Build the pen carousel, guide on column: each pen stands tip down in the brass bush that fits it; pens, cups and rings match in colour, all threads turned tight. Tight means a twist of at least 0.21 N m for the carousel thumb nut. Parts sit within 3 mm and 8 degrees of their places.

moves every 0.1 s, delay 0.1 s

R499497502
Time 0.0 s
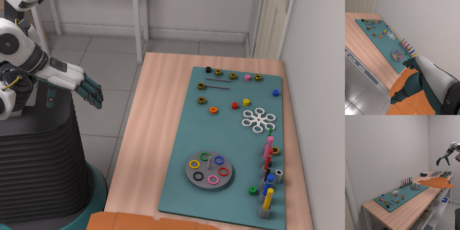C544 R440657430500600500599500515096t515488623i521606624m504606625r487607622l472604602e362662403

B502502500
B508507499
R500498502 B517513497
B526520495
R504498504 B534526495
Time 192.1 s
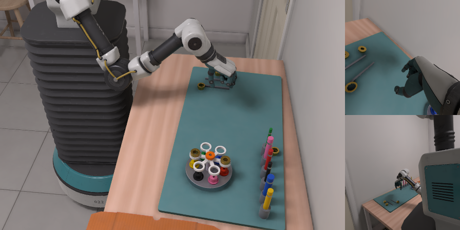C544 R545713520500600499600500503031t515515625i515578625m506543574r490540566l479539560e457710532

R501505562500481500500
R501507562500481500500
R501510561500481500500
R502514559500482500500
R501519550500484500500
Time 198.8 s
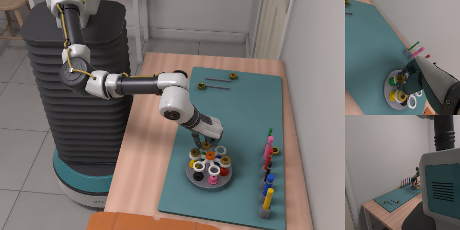C544 R527719449500600500598500520012t515527624i515565625m507545563r490543556l478542551e433676480

hold
Rt503514496i502487496
Rt501507499i501493499
R499497502t499500500i500501500
R499496502t499498500i500502500
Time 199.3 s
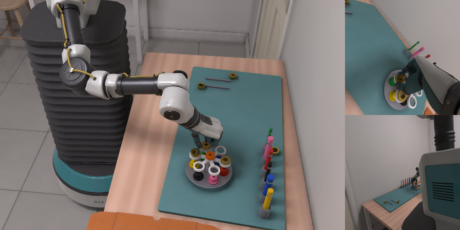C544 R527719449500600500598500520014t515526625i515566626m507545563r490543556l478542551e433676480

R499495502t500496500i500504500
R500492506t500489500i500511500m500499503r500498502l500499502
R503490514500501500500i500511500m500499507r500499504l500499503
R508493530500502500500m500499507r500498507l501498506
R512497545500503500500t500498500m500500506l501499503
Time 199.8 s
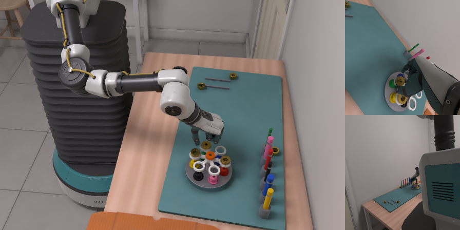C544 R529716454500600500598500518030t515515625i515578626m507543569r490542560l478541554e432676480

R515501555500503500500m500500504r500500504l501498503
R516502558500503500500m500500503r500500502l501499503
R517501558500503499500r500500502
R517501557500503500500r500500502
R516501556500503500500r500500502l500500501
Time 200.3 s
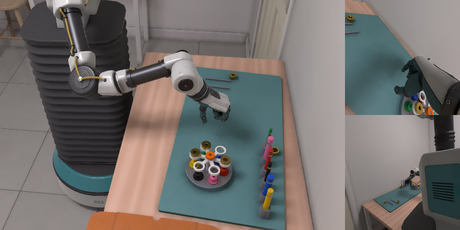C544 R538718483500600500599500513031t515515625i515579626m507543574r490541565l479539559e438691491

R516502557500503500500r500499501l500500501
R516502557500504500500
R516501557500504500500
R516501557500503500500
R516502557499503500500
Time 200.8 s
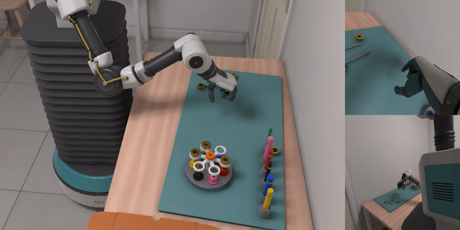C544 R546719508500600500600500507031t515515625i515579626m507543574r490540566l479539559e452706516

R516502556499503500500
R516503556500503500500
R516503556500503500500
R516504556500503500500
R516506556500503500500
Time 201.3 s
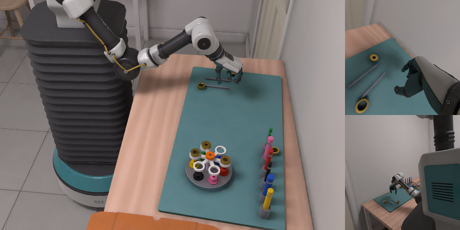C544 R554721534500600500600500502031t515515625i515579626m507543574r490540566l479539559e462710547

R515507555500503500500
R513509549499503500500
R511509540499503499500
R507511527
R504511516
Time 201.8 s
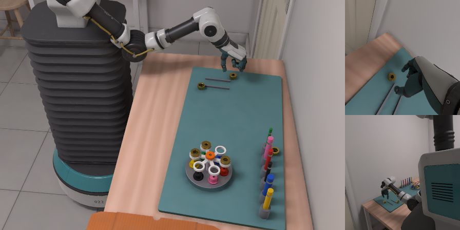C544 R561727556500600500600500498031t515515625i515579626m507543574r490540566l479539559e464707567

R501508507
hold
hold
hold
R499505501t500505500i500494500
R499512500
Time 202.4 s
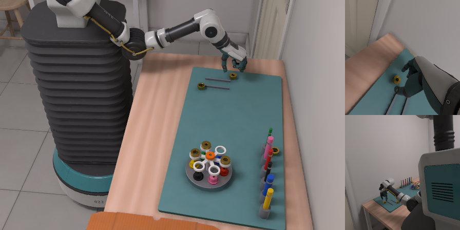C544 R562729557500600500600500498031t515515625i515578626m507543574r490540566l479539559e464707569

R499515500t500505500i500494500
R500511500t500505500i500494500
R499506501t500505500i500494500
R499503501t500505500i500494500
Rt500505500i500494500
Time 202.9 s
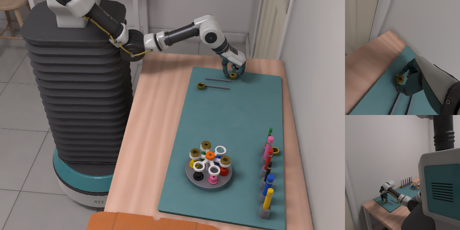C544 R562735556500600500600500498016t515524625i515568626m507543574r490540566l479539559e462708568

Rt500505500i500498500
Rt500502499i500497499
Rt500507498i501491498r500500499l500500499
Rt501512497i502486496m500500497r500500497l500500497
Rt501515496i502484495l501500497
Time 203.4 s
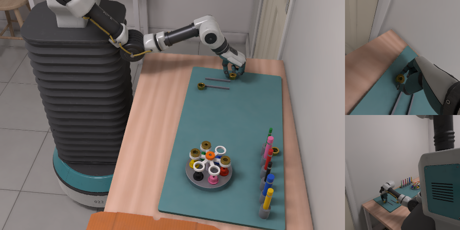C544 R562735557500600500600500498013t515526624i515565626m507543574r490540565l479539559e462708568

Rm500500497r500500497
Rt501516496m500500497r500500497l501501498
Rm500500497l501501498
R499491500m500500497r500500497l500500498
R499479500m500500497l500500498
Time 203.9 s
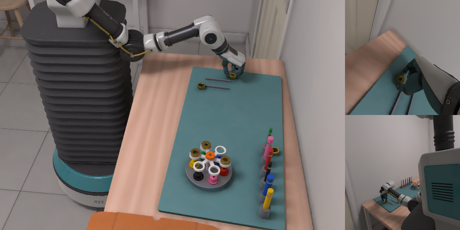C544 R561735556500600500600500498012t516526624i515564625m507544568r490540560l479540554e462708568

R497463494500501500500m500500497r500501497l500500498
R494452486500503500500
R491448473500506500500m500500497r500501498l500501498
R487453462500507500500
R485461453500509500500
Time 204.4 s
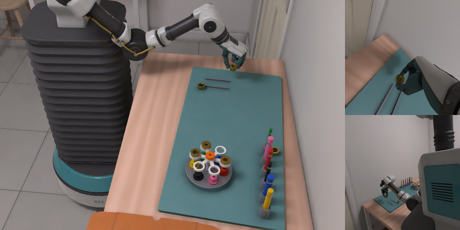C544 R559717549501600500600499492012t516526624i515564625m507544564r490541557l479540552e467705563

R483469448500510501500m499501499r499501499l500501499
R482475445500511501500
R481481443500511500500
R481486442500511500500m500501500r500502499
R480489441500511500500
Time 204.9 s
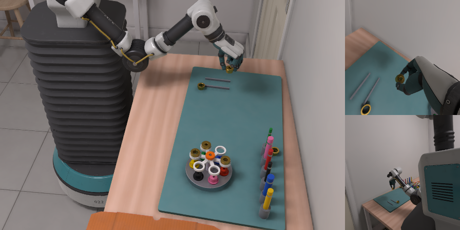C544 R551705523500600500597500476013t516526624i515564625m506545562r490542556l478542551e466706540

R481491441500511500500
R480494441499511500500
R481496441499511500500
R480497441500511500500
R480498440500512500500
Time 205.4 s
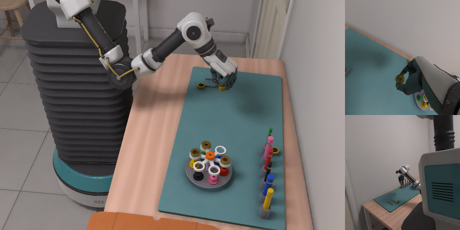C544 R540702491500600500590500456013t516526624i515564625m506545562r490543555l478542550e454701510

R481499441500512500500
R481500441500511500500
R481500441500511500500
R480502441499511500500
R480504441499512500500
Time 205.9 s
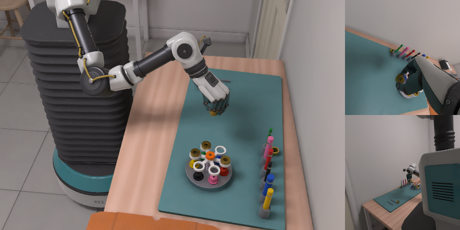C544 R531703462500600500580500440013t516526624i515564625m506545562r490543555l478542550e438688488

R481506442499511500500
R481509442500511500500
R483513447500510500500
R485518455500509499500
R489520469499506499500
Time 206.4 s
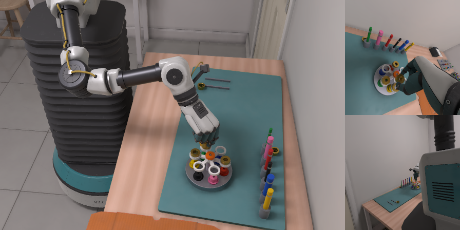C544 R523709437499600500569501428013t516526624i515564625m506545562r490543555l478542550e430678480

R493520483499504500500
R497514494
R499506500
R499500501
hold
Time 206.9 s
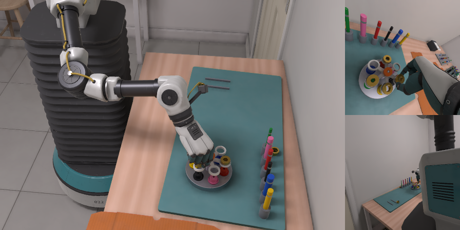C544 R521716431499600500566500425013t516526624i515564625m506545562r490543555l478542550e430680481

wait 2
R499498500
R499499500
R499500499
R499501500
R499501500
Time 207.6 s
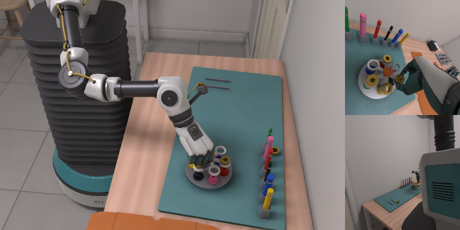C544 R521717430500600500566500425013t516526624i515564625m506545562r490543555l478542550e430680481

R499502501
R499503501
R499502502
hold
R499498501
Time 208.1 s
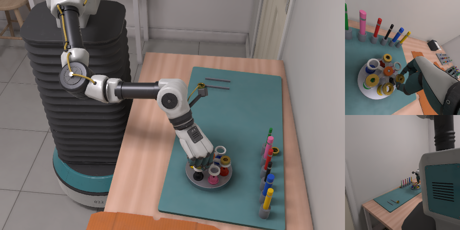C544 R521719430499600500566500425013t516526624i515564625m506545562r490543555l478542550e431681482

hold
hold
Rt500516496
Rt500509498i502491498
Rt500502500i500498500
R499497501t500498500i500502500
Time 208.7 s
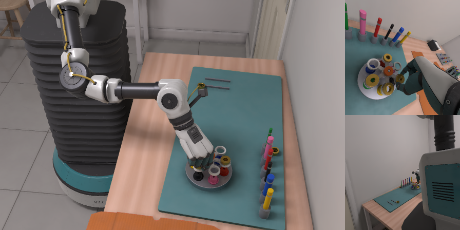C544 R521719430499600500566500425015t515525625i515565626m506545562r490543555l478542550e431681482

R499496501t501496500i500503500
R499492503t500493500i500508500m500500502r500499501l500499501
R499484506500499500500t500489500i500513500m500499505r500499502l500499503
R499478516501496499500t500493500i500510500m500500506r500498506l501498506
R501477533501491498500t500497500i500505500m500500506r500499504
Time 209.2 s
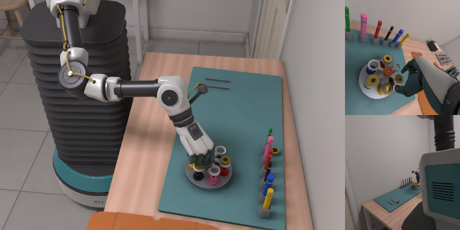C544 R521713433500600500568500427031t515515625i515578626m506545568r490541560l478540555e429678480

R502480550502487498500m500500505r500499507l500500502
R502486560503485498500m500499505r500499505l500500502
R502490562503484498500r500499503l501499502
R502494562503484498500r500500501l501499503
R503496563504484498500r500500501
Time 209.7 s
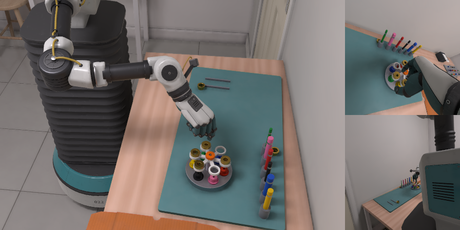C544 R523708458503600503583499444031t515515625i515579626m506544574r490540565l479539558e419660472

R503497564504484499500e498506502
R504497562504484499500e501544513
R504497562504483498500e509563520
R505498561504484498500e514564528
R504500562503484499500
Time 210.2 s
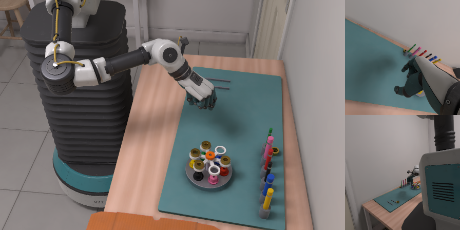C544 R525708488504599510595500468031t515515625i515579626m506544574r490540566l479539559e421677478

R504502563503484499500
R504503562503484499500
R504506561504484500500
R504509560504484500500
R504513560504484500500
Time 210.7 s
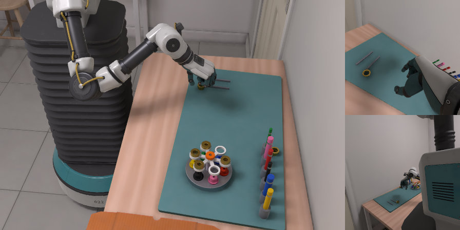C544 R527711517501599516600500494031t515515625i515579626m506544574r490540566l479539559e434705503

R504519557503485500500
R503525551503487501500
R502531540502490501500
R501531527501494500500
R499527514501497500500
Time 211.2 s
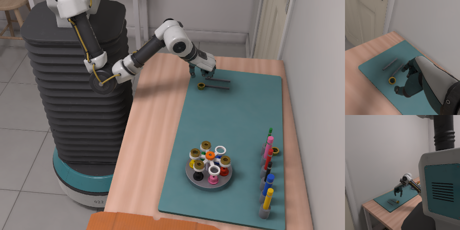C544 R529723539497598520599500514031t515515625i515579626m506544574r490540566l479539559e439718531

R499519506
hold
hold
hold
hold
hold
